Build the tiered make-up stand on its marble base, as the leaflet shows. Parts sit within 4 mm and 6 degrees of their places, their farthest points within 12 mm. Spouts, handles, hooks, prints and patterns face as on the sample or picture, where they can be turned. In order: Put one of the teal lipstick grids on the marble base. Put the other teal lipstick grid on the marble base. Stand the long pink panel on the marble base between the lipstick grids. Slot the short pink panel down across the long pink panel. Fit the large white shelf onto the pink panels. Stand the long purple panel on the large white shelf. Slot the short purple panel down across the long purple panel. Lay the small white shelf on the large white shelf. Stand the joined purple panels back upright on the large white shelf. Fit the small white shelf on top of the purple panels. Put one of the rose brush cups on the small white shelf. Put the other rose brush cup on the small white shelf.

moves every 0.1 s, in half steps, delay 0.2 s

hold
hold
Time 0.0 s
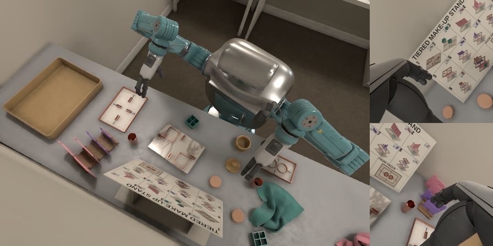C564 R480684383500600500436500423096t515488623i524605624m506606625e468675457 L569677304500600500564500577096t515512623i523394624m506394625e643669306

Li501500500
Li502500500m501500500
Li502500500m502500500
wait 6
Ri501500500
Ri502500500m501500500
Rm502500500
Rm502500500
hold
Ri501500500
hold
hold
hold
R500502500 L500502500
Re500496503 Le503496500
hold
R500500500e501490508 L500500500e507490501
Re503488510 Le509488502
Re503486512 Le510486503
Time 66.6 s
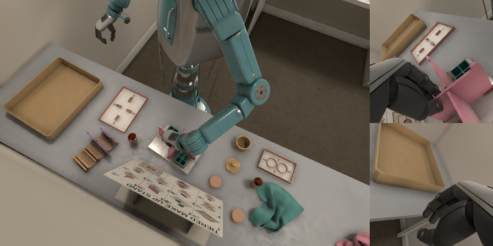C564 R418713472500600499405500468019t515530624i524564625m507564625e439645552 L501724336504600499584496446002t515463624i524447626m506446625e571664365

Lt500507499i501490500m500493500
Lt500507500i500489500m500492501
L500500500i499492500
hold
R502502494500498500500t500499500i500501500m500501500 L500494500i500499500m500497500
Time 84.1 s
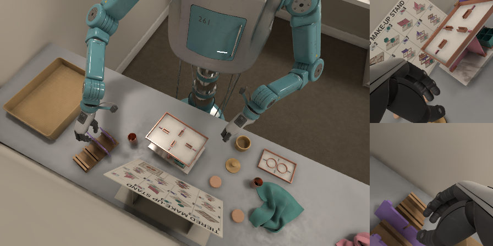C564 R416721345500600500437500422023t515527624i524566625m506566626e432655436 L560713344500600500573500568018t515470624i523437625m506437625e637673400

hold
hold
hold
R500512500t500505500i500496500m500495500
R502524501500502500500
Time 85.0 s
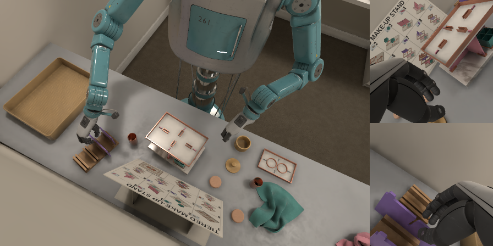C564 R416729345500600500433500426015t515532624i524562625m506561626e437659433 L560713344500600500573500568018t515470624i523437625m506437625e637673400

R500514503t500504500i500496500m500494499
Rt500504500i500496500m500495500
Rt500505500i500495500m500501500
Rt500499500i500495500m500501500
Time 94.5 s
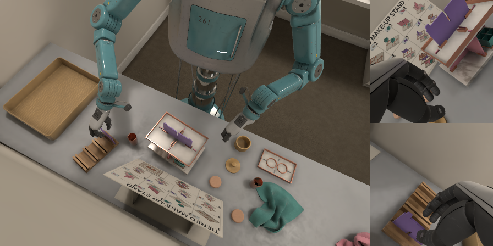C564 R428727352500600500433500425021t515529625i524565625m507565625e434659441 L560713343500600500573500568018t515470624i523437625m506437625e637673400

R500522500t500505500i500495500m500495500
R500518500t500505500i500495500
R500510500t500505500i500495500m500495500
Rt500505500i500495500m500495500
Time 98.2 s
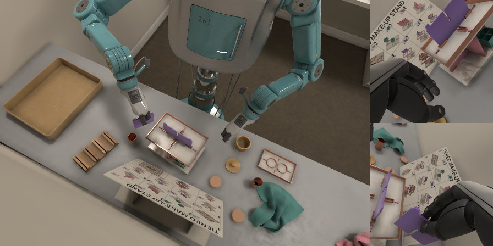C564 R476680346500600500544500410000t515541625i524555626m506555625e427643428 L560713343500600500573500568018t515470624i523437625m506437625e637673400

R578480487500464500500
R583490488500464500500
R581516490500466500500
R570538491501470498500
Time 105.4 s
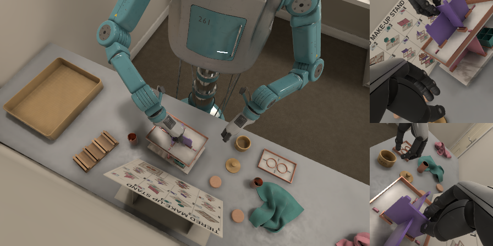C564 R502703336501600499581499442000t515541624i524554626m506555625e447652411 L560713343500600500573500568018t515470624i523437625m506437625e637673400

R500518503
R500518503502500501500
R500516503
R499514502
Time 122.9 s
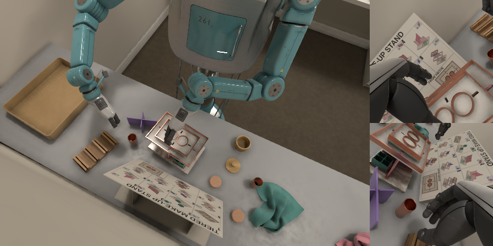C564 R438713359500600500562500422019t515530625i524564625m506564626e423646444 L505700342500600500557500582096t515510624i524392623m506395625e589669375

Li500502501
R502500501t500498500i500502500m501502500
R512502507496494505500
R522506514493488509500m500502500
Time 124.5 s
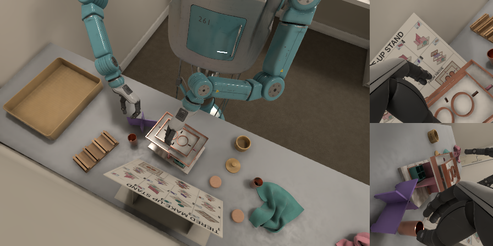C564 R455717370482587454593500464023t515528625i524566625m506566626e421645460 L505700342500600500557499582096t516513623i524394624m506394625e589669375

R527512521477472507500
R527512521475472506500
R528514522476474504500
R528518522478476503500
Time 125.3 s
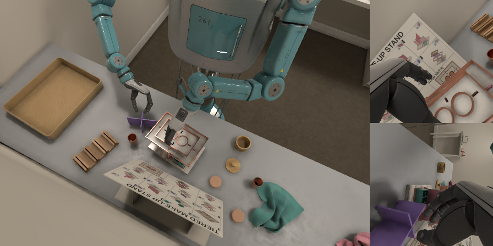C564 R466724378497568426600500496023t515528625i524566625m506566626e427652470 L505700342500600500557500582096t516513623i524394624m506394625e589669375

hold
hold
R500514500
R500528500
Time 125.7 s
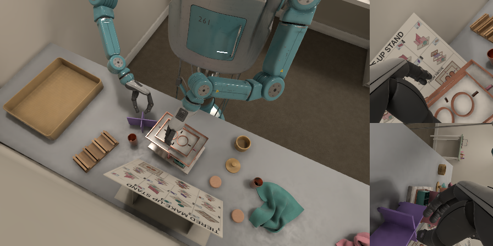C564 R466725378498567426600500497023t515528625i524566625m506566626e428653470 L505700342500600500557500582096t516513623i524394624m506394625e589669375

R502536501
R500536500
R500536500
R499530502
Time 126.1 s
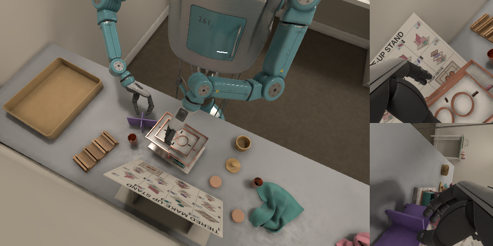C564 R466731378498567426600500497023t515528625i524566625m506566626e431657470 L505700342500600500557500582096t516513623i524394624m506394625e589669375

R500518500
R500506500
hold
hold
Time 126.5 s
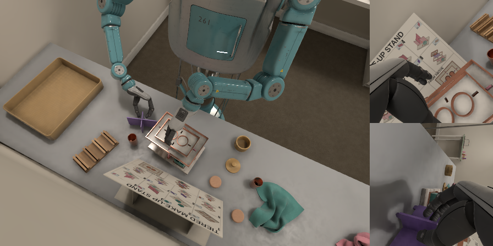C564 R466736378498567426600500497023t515528625i524566625m506566626e434661470 L505700342500600500557500582096t516513623i524394624m506394625e589669375

Rt500506500i500495500m500494500
hold
Rt500506500i500495500m500494500
Rt500506500i500495500m500494500
Rt500505500i500495500m500494500
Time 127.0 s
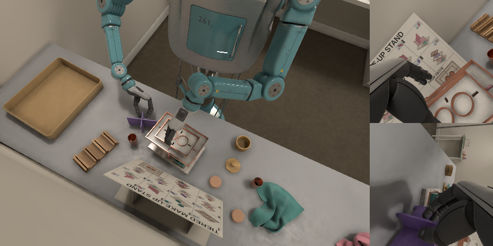C564 R466736378498567426600500497014t515532625i524562625m506561626e434661470 L505700342500600500557500582096t516513623i524394624m506394625e589669375

Rt500506500i500495500m500494500
Rt500506500i500495500m500494500
Ri500495500m500499500
Rt500504499i500497500m500498499
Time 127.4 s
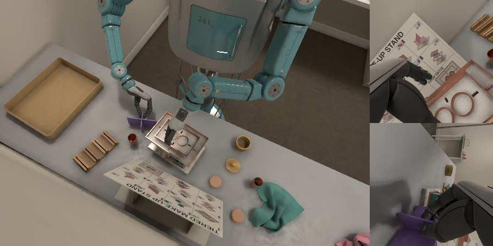C564 R466736378498567426600500497002t515538625i524556626m506555626e434661470 L505700342500600500557500582096t516513623i524394624m506394625e589669375

Rt501513495i499496498m500494496
Rt502521491i498492496m499489494
Rt503527488i497489495m499486493
Ri497488495
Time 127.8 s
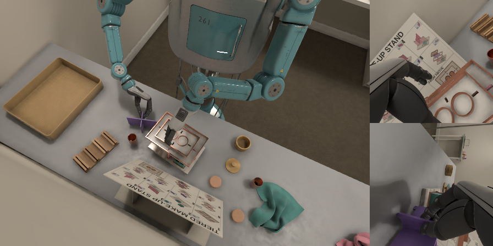C564 R466736378498567426600500497000t515540625i524555626m507554626e434661470 L505700342500600500557500582096t516513623i524394624m506394625e589669375

Rt503525489
hold
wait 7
R500484500501502498500 Lt500489502i500506502m500505500
R497468500502504494500 Lt500484502i500511502m500511500
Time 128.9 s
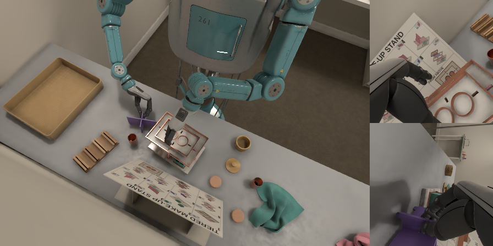C564 R466736378498567426600500497000t516541625i524554625m509553626e434661470 L505700342500600500557500582096t516513623i524394624m506394625e589669375

R490460500501508486500 Lt499484501i500512501m500512500
R483460502501512476500e494488518 Lt499489500i500510500m500512500
R479464501502514468500 Lt500490500i500508499m500512500
R473468499500516467500i498489495m496486492e516510522 Lt500488500i500510500m500512500
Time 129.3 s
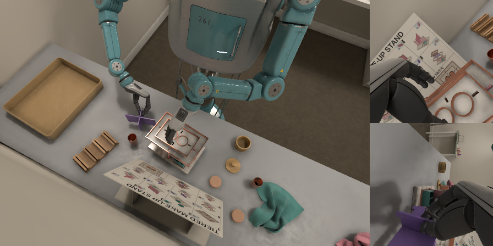C564 R465729378500568427599492492000t516540625i524554625m509553626e432658471 L505700342500600500557500582076t515496625i523406626m506405625e589669375

R472474501501516466500e527522524 Lt500488500i500510500m500512500
R473476502503516467500e526522518 L499498502502500501500t500490500i500511500m500512500
R476476502503516467500e526520512 L498494506505496506500t500491500i500511500m500512500
R480476500503516464500e524518511 L496490512510492510500t500491500i500512500m500512500
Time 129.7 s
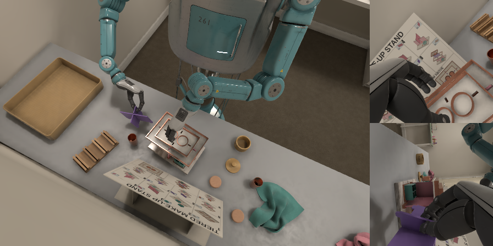C564 R459723378508569428593468481000t516540625i525554625m509553626e435660476 L505700342500600500557499582050t515483625i523418626m506420626e589669375

R487474500503516464500e525520510 L493488515515488517500t500497500m500506500
R491472498503516467500e523516510 L492486517520484520500t500496500i500507500m500504500
R496472499503514467500t503526488i497490496 L494488518523482523500t500497499i500503499m500502499
R500472497503514464500e522514507 L495488516523480526500t501492498i500504499m500505499
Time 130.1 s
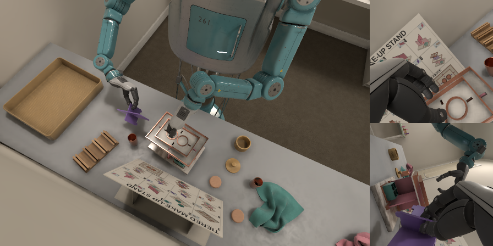C564 R456716378519567428577444468000t516540625i525554625m509553626e441664479 L503698345488599511550497586029t515475625i523431626m506432626e589671378

R502474497503514464500e529520508 L495490514523480523500t500499500i500501500m500501500e518506506
R504474495501514466500 L496490512523482523500e521502496
R505474496501514466500e531518509 L497490510524482521500e523500493
R505474496503512464500e535520510 L497492513526480522500e526498490
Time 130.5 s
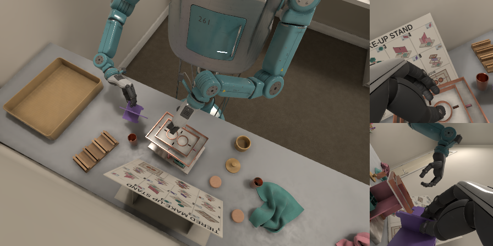C564 R456711378527563428559429460000t516541625i525554625m509553626e445667480 L501695348471593522540491591022t515471624i523434625m506435625e591673380

R507474498503512464500e541522506 L496492515526480522500e525498491
R507474498501512466500e542520508 L497492513525480520500e524500496
R510474497500514464500e546520506 L496492512525482520500e520500500
R510474497500514464500e546520506 L496494512525482520500e516508512
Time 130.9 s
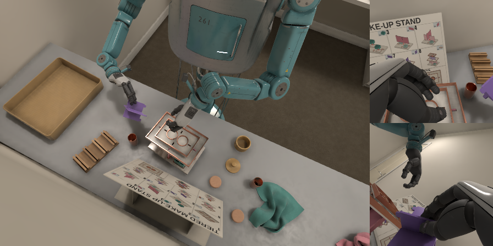C564 R458704377537556426531417454000t516541625i525554625m509553626e454672483 L500693352450580534527477594024t515473625i523434626m506434625e598673378

R510474497500512464500e550520504 L497494513525480520500e509516525
R511472496500512464500e548518504 L496494515527480521500e512512520
R514472495500512464500e546514506 L493492515528480519500e515506509
R515470497498512463500e553514503 L496492515526482518500
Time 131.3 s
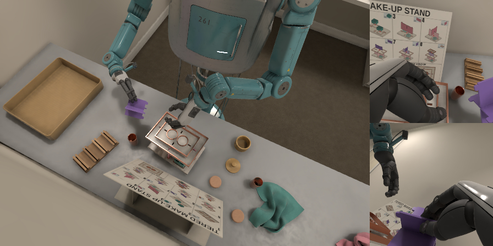C564 R460698376544545422503413451000t516541625i525554625m509553626e464676484 L498690355433563539519463591024t515473625i523434626m506434625e600675382

R515468497498512463500e553512506 L495492516526482518500
R518466496497512465500e547508508 L492490519526482518500e504512524
R519464495497512465500 L492490519528482516500e509506515
R521464496497512468500i497490496m496485492 L492490519526484515500e508506516
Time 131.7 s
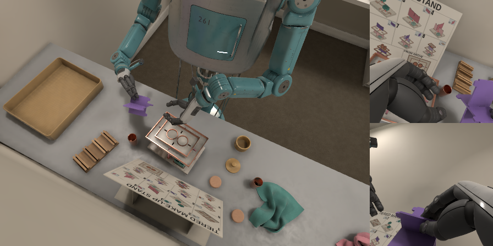C564 R464691375547532418475415453000t516541625i525554625m509553626e475678486 L496688359420545540513448584024t515473625i523434626m506434625e602677386

R519466495497510475500 L494492518520486513500e502508517
R515472497496506482500 L493492515515490509500e503506510
R510484497m499488493 L495496509
R503494500500502497500
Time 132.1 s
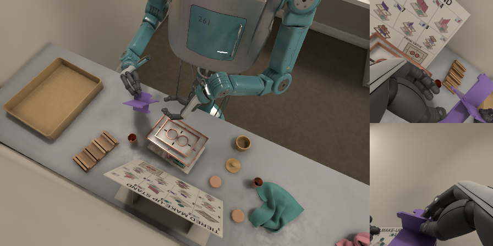C564 R467684374547522414457421456000t516541624i524555626m505553626e481678487 L494686362413532538510437577024t515473625i523434626m506434625e603678389

Rt504525489i497489495m501489494
R500500500
hold
hold
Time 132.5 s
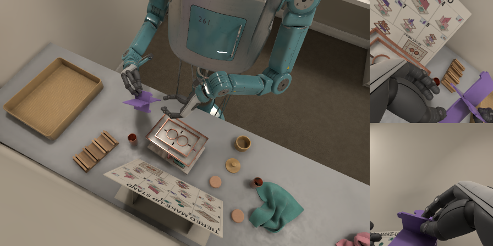C564 R468683374546521414455422457000t516541624i523555625m505553626e483678488 L494685363412530538510435575024t515473625i523434626m506434625e603679389

Rt502525489i498487495m499488493
L497500500
L489500504505500496500e489496491
Ri498488495m496486492 L478502508511500493500e476490482
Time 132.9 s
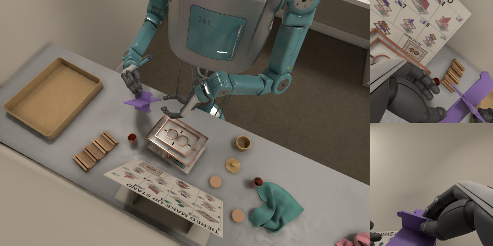C564 R468683374546521414455422457000t517541625i524555625m508553626e483678488 L494685363412530538510435576024t515473625i523434626m506434625e603678389

L470504512513500490500e470486474
L467504513514500488500e463488479
Ri497489496m502490495 L468508515509500492500e462494493
L468510515e468500505
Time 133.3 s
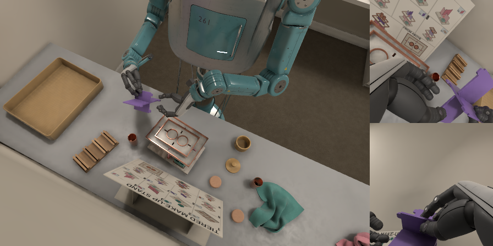C564 R468683374546521414455422457000t516541625i525555625m502552625e483678488 L488686365414532540506428569024t515473625i523434626m506434625e597676385

L468512515e473500509
Rm499487493 L472510513e477500507
L484506508
hold
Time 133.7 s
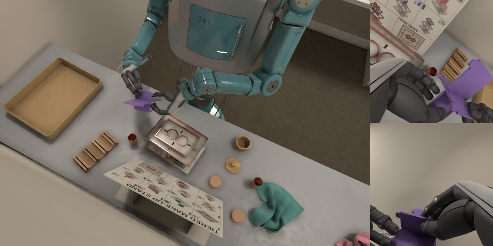C564 R468683374546521414455422457000t517541625i525555626m507553626e483678488 L482688368415533541505427568024t515473625i523434626m506434625e592676385

hold
Lt500496500i500504500m500503500
Lt500494500i500506500m500505500
Li500506500m500505500
Rt501524489i496488495m500488493 Lt500494500i500506500m500505500
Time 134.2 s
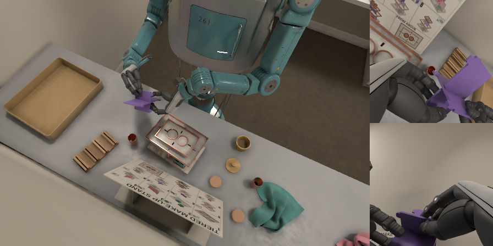C564 R468683374546521414455422457000t517541625i525555626m505553626e483678488 L481688368415533541505427568021t515471625i524436626m506435625e590676386

Lt500495500i500506500m500505500
Lt500495500i500506500m500505500
Lt500495500i500507500m500505500
Lt500495500m500505500
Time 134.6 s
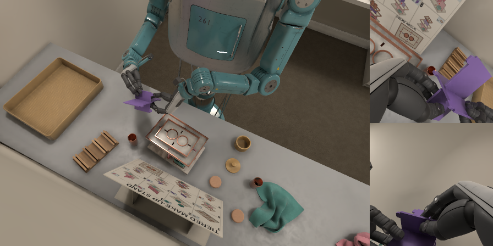C564 R468683374546521414455422457000t517541625i525555626m508553626e483678488 L481688368415533541505427568007t515464625i524443626m506442626e590676386

Lt500499500i500502499m500505500
Lt501490496i499507497m500503498
Lt502481492i497511495m500506495
Lt503473488i496514494m499509494
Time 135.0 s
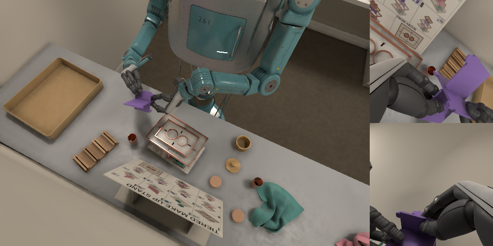C564 R468683374546521414455422457000t517541625i525555626m508553626e483678488 L481688368415533541505427568001t515463625i524446627m506447626e590676386

Lt503475489
hold
Rt499524489m497487493
hold
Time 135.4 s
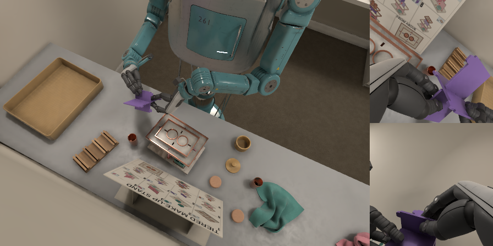C564 R468683374546521414455422457000t517541625i525555626m508553626e483678488 L481688368415533541505427568000t515460624i523447626m506447624e590676386

hold
hold
Rm498488493
hold
hold
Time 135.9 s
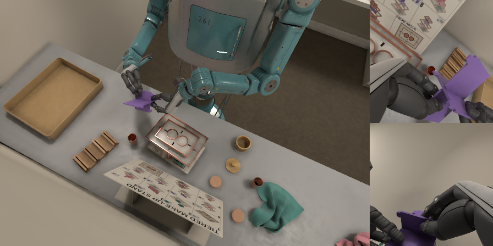C564 R468683374546521414455422457000t516541624i524555626m506553626e483678488 L481688368415533541505427568000t515460624i523447626m505447624e590676386

Ri497487494m502490494 L500500500495502504500
L501502498489504504500
L501502498485504506500
Rm498488494 L500502497487504507500
